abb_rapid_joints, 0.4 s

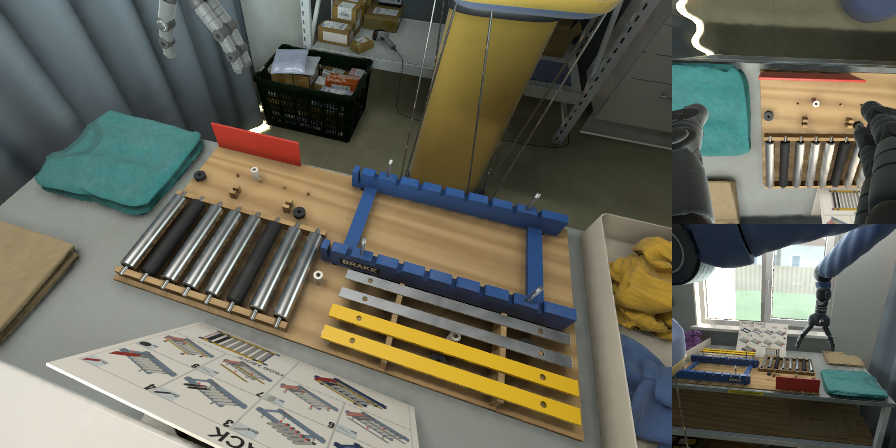R joints 7 110 -24 119 -63 10 32, 482 -669 281, 3 4 -100, 10 99 4, 152, tips 0 -92 177, 15 90 178, -15 90 178. Torso joints 822. Base. Camera 1105 -225 653, -57 -14 -81, -24 97 0
MoveAbsJ [6.9,109.9,-24.2,118.9,-63.4,10.4,31.5], vmax, fine, tool0;
g_MoveTo 152.3;
Set_thumb [0.0,-91.8,176.7];
Set_index [15.2,90.2,178.2];
Set_middle [-15.2,90.2,178.2];
Set_torso [822.5];
Set_base [0.0,0.0,0.0];

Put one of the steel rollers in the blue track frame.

MoveAbsJ [12.2,108.2,-28.9,117.6,-64.4,10.5,30.7], vmax, fine, tool0;
